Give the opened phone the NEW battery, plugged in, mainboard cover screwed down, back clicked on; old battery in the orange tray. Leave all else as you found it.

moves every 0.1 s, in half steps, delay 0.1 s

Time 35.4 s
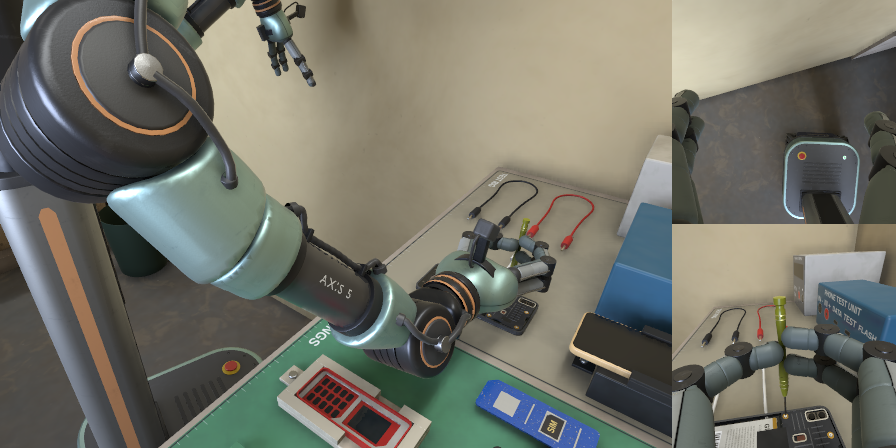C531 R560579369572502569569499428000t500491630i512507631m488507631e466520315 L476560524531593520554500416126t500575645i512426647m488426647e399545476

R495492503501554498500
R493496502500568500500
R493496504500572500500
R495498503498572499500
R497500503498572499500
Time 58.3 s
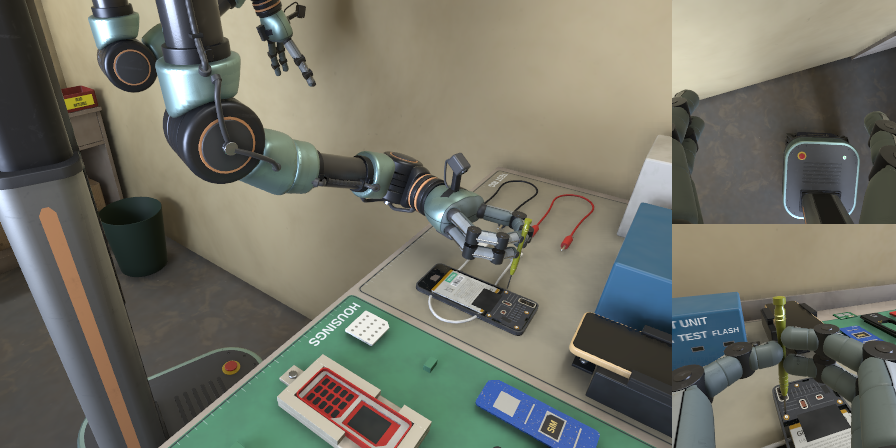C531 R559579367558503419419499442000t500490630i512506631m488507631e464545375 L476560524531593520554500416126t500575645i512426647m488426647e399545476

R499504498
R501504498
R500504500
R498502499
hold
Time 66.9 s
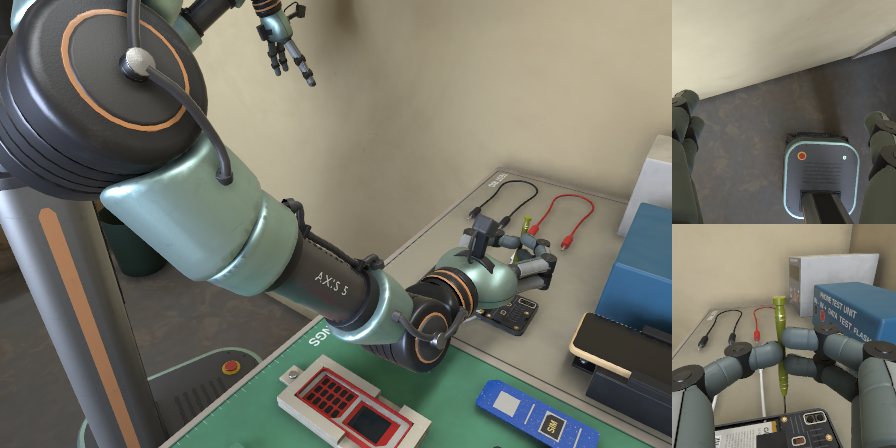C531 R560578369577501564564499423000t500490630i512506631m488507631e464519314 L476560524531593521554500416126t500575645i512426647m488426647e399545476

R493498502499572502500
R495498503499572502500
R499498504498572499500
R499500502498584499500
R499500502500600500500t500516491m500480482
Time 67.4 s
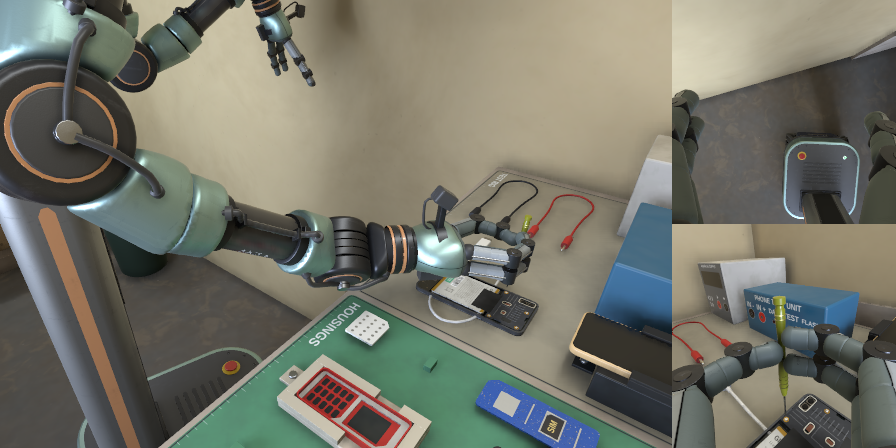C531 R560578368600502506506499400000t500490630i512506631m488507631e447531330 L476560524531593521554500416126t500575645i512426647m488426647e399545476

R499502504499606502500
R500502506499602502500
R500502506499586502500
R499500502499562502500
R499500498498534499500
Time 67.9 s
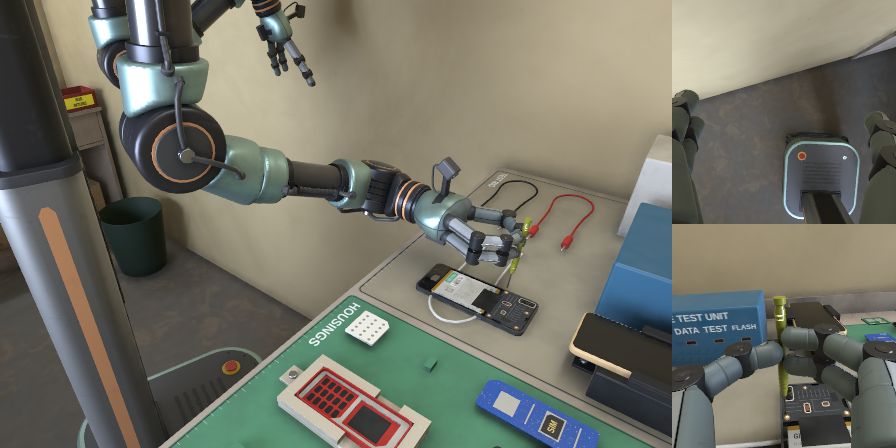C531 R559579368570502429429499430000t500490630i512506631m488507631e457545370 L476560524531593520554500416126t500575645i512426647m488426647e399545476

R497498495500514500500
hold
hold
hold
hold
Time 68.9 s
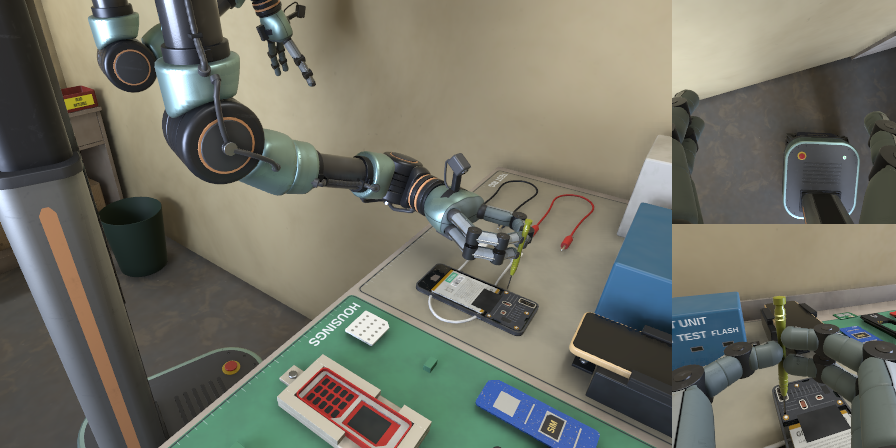C531 R559579367558503419419499442000t500490630i512506631m488507631e464545375 L476560524531593520554500416126t500575645i512426647m488426647e399545476

R498500499
R498502499498500499500
R498504499
R498504499
R499504498
R499504498
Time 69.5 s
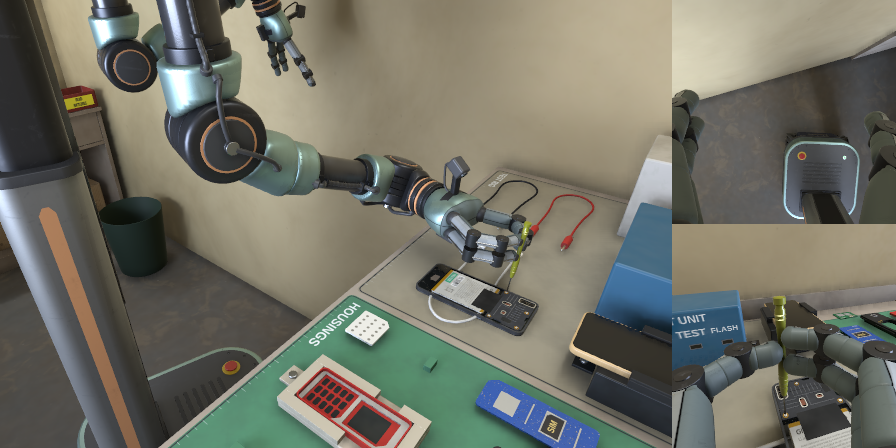C531 R559580367558502419419498442000t500490630i512506631m488507631e465545375 L476560524531593520554500416126t500575645i512426647m488426647e399545476

hold
R498502499
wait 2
R498502499500482500500
R496500499500464500500
R495502496502456501500
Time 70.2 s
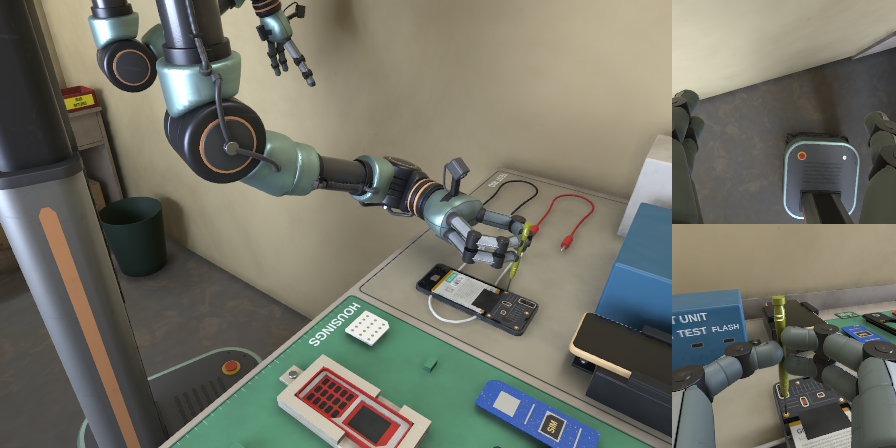C531 R560580367562502421421498438000t500490630i512506631m488507631e463545374 L476560524531593520554500416126t500575645i512426647m488426647e399545476

R495502496502454501500
R497502497500452500500
R497502497500452500500
R497502497500454500500
R497502497500454500500
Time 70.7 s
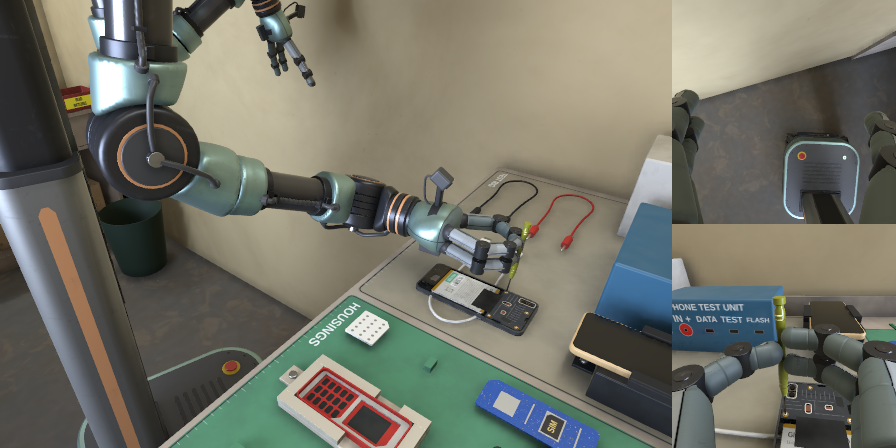C531 R560580368588502452452498412000t500490630i512506631m488507631e449542358 L476560524531593520554500416126t500575645i512426647m488426647e399545476

R499502496500454500500
R499502496500454500500
R499504498500452500500
R497504497500452500500
R499504496499452502500
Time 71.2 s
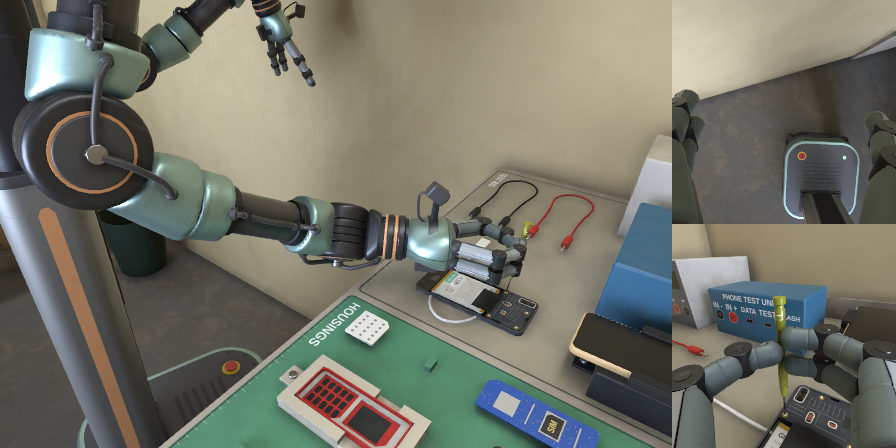C531 R560580368599501490490498401000t500490630i512506631m488507631e446535339 L476560524531593520554500416126t500575645i512426647m488426647e399545476

R499504496499454502500
R499504496499454502500
R499502496500454500500
R499502496500454500500
R499502498500454500500
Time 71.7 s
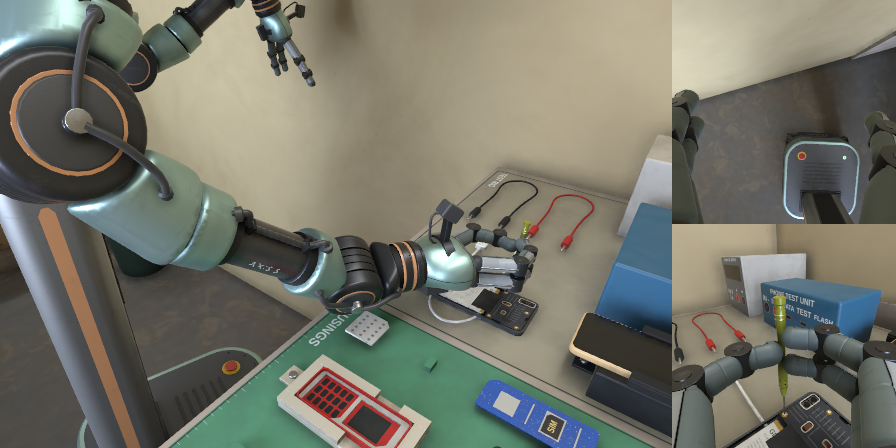C531 R560580368595502531531498405000t500490630i512506631m488506631e453526322 L476560524531593520554500416126t500575645i512426647m488426647e399545476

R499502498500454500500
R501502498499454502500
R501502498499454502500
R499502498500454500500
R501502498500454500500
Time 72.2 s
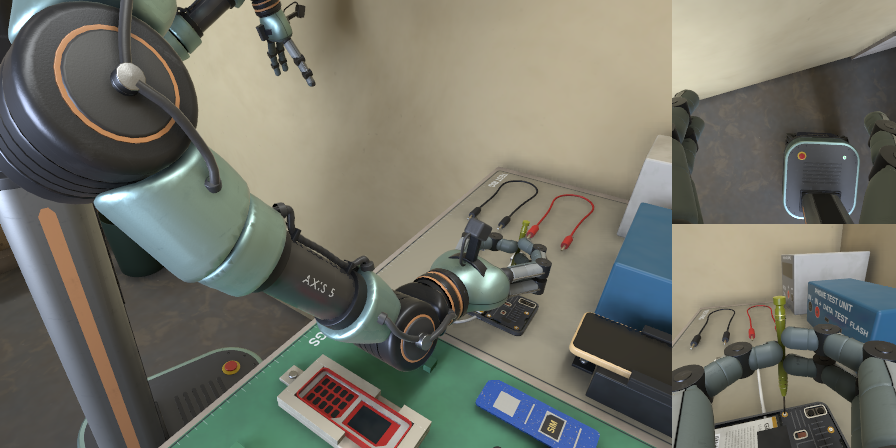C531 R560580369575501566566499425000t500490630i512506631m488507631e465521315 L476560524531593520554500416126t500575645i512426647m488426647e399545476

R501502498498456501500
R501498498498472501500
R500494500
R498490499500498500500
R498486501500504500500
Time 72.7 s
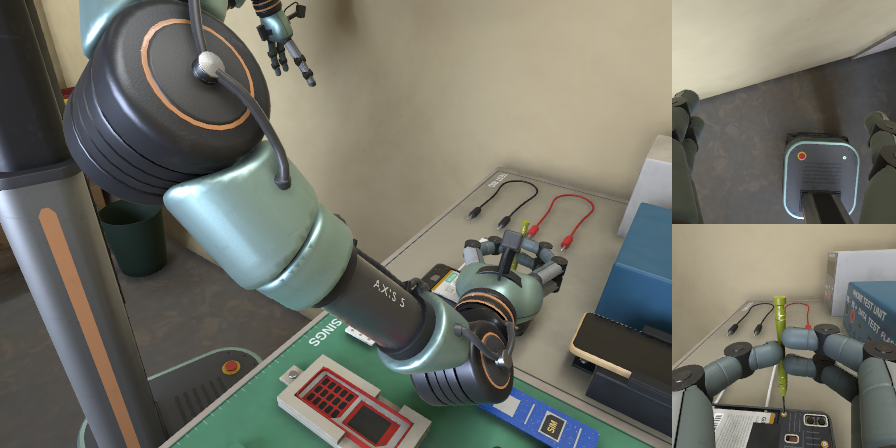C531 R560580369554502584584499446000t500490630i512506631m488506631e474521317 L476560524531593520554500416126t500575645i512426647m488426647e399545476

R498488501501528498500
R495490503501556498500
R491496502500572500500
R491498502500574500500
R493498502500572500500
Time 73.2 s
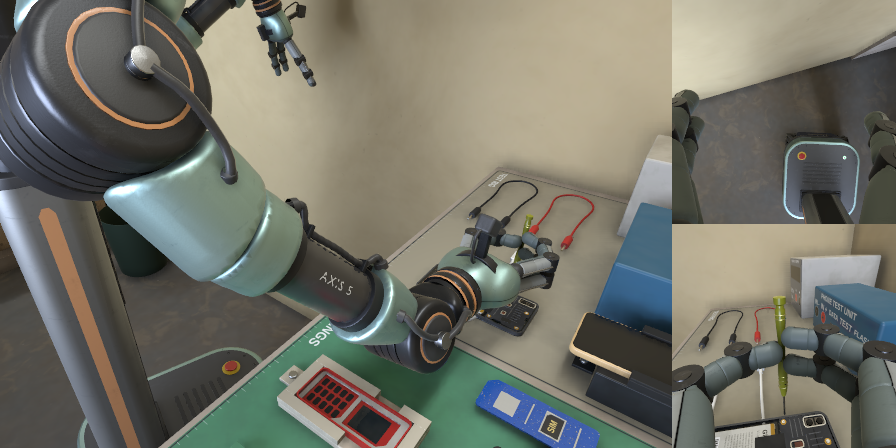C531 R561578369578501563563499422000t500490630i512506631m488506631e464519314 L476560524531593521554500416126t500575645i512426647m488426647e399545476

R496498501500572500500
R498498501500574500500
R499500502498578499500
R499500504498582499500
R499500504499584502500
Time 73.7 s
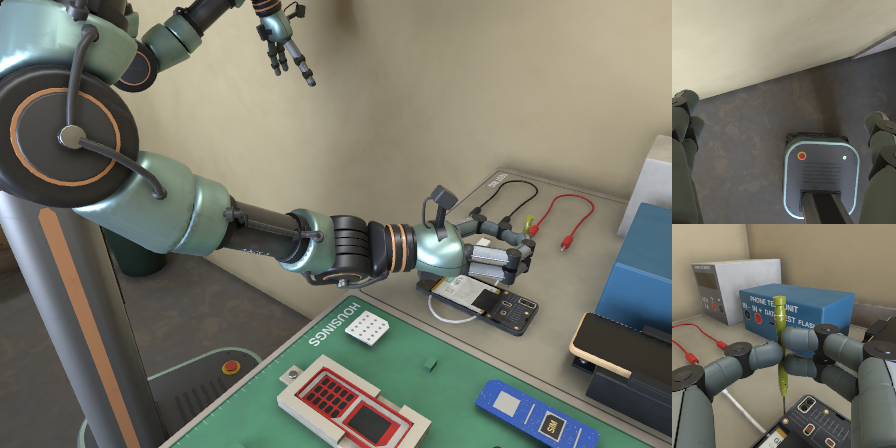C531 R560578368600501502502499400000t500490630i512506631m488506631e447532332 L476560524531593521554500416126t500575645i512426647m488426647e399545476

R499500504499590502500
R499502504499578502500
R499502504499556502500
R499502498500530500500
hold
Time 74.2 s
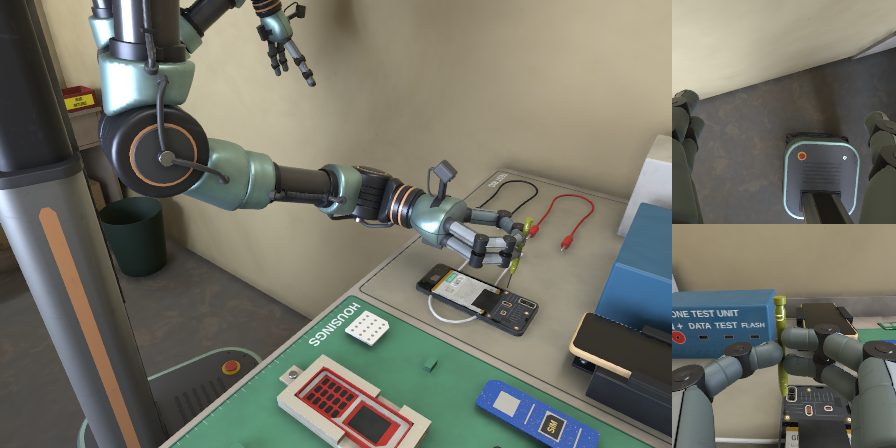C531 R560579368579502439439498421000t500490630i512506631m488506631e453544364 L476560524531593520554500416126t500575645i512426647m488426647e399545476

hold
hold
R500500500498500499500
R500502500
R500504500
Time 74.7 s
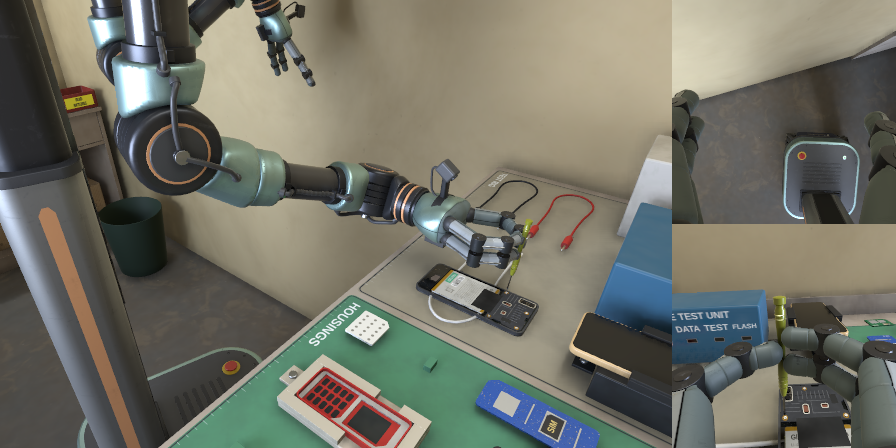C531 R560579367576502435435498424000t500490630i512506631m488506631e454544366 L476560524531593520554500416126t500575645i512426647m488426647e399545476

R498504499
R499504498
R499504498
hold
R498502499
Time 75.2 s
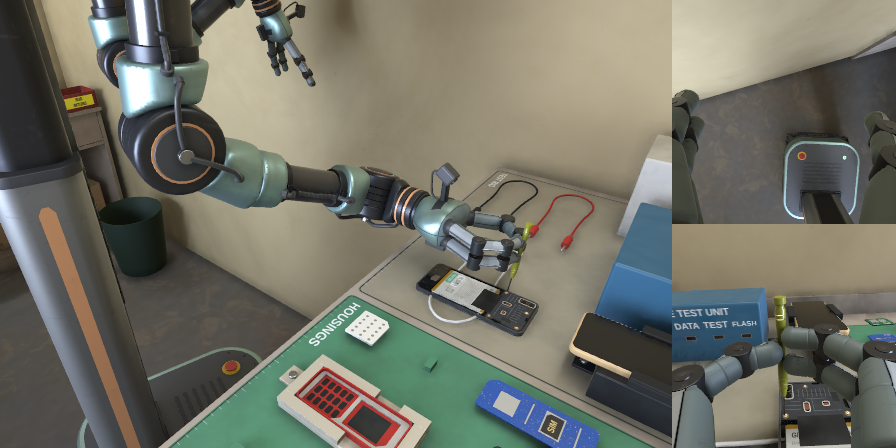C531 R560580367576501435435498424000t500490630i512506631m488506631e455544367 L476560524531593520554500416126t500575645i512426647m488426647e399545476

hold
hold
R497498497
R496496499
hold
hold
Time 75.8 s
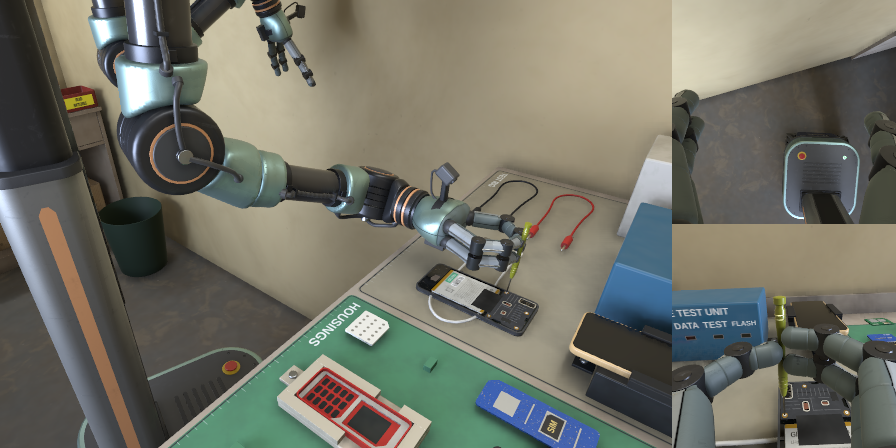C531 R560580367576502435435498424000t500490630i512506631m488506631e455544367 L476560524531593520554500416126t500575645i512426647m488426647e399545476

R497500497
R497504497
hold
hold
hold
R498502499500482500500
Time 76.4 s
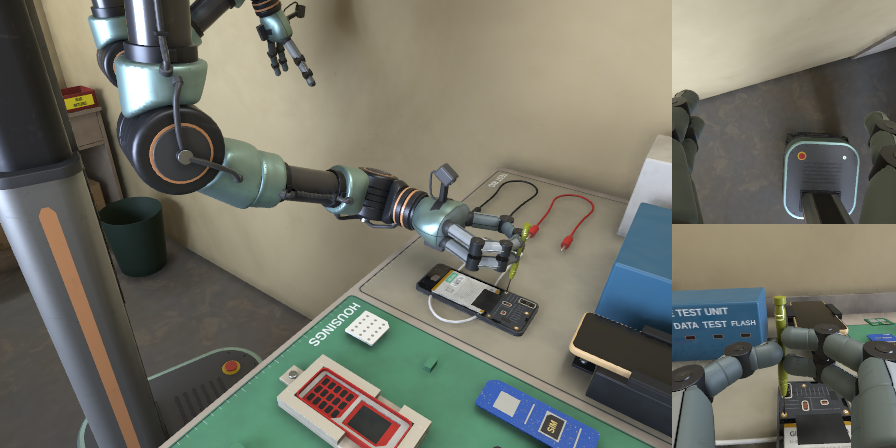C531 R559580367576501435435498424000t500490630i512506631m488506631e455544367 L476560524531593520554500416126t500575645i512426647m488426647e399545476

R498502499500464500500
R497502497500454500500
R497502497500452500500
R499502498500452500500
R499502498502454501500
